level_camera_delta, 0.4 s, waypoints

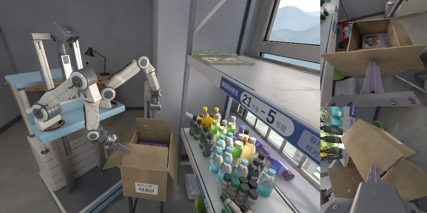R -191 676 779, 64 72 27, -66 70 -28, 0. L -33 641 1071, -9 72 -69, -99 0 12, 0. Camera 1458, 1 43 90, 100 -2 0

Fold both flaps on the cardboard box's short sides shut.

R504538531500500500500 L490555426500500500501
